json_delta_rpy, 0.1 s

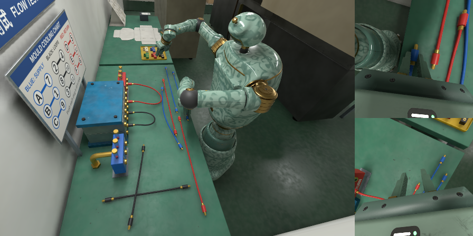R 446 -465 208, 29 -37 -88, -78 -63 0, 34. L 317 13 17, -1 47 -88, 100 1 -1, 17. Base. Camera 584 699 790, -19 -65 -74, -98 19 9

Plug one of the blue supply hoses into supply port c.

{"left": {"position": {"x": 0.8, "y": 2.1, "z": 14.2}, "rotation": {"roll": 0.0, "pitch": 0.0, "yaw": -1.0}, "grip": 0.00}}
